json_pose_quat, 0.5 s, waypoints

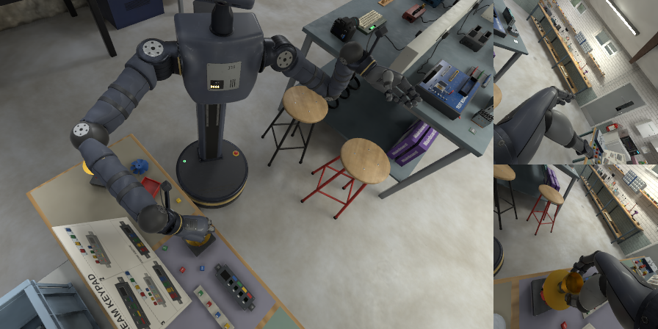R 600 -183 1018, -1 -1 -100, 20 98 -1, 38, tips 14 19 124, 24 72 125, 5 72 125, -10 41 60, -21 40 54. L 429 484 1370, 100 -9 -3, -8 -99 14, 96, tips 15 12 123, 21 -106 124, 4 -106 125, -13 -107 122, -28 -104 102. Base. Camera 791 -183 1847, -42 24 -87, 25 96 14
{"right": {"position": [0.600, -0.183, 1.018], "rotation": [0.003, -0.102, -0.995, 0.003], "gripper": 0.038, "thumb": [0.014, 0.019, 0.124], "index": [0.024, 0.072, 0.125], "middle": [0.005, 0.072, 0.125], "ring": [-0.010, 0.041, 0.060], "little": [-0.021, 0.040, 0.054]}, "left": {"position": [0.429, 0.484, 1.370], "rotation": [0.078, 0.719, 0.019, 0.691], "gripper": 0.096, "thumb": [0.015, 0.012, 0.123], "index": [0.021, -0.106, 0.124], "middle": [0.004, -0.106, 0.125], "ring": [-0.013, -0.107, 0.122], "little": [-0.028, -0.104, 0.102]}, "base": [0.000, 0.000, 0.000]}

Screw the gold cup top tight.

{"right": {"position": [0.599, -0.182, 1.018], "rotation": [0.000, -0.481, -0.877, 0.004], "gripper": 0.023, "thumb": [0.018, 0.045, 0.117], "index": [0.022, 0.059, 0.122], "middle": [0.005, 0.059, 0.121], "ring": [-0.010, 0.042, 0.057], "little": [-0.021, 0.041, 0.051]}, "left": {"position": [0.429, 0.485, 1.369]}}
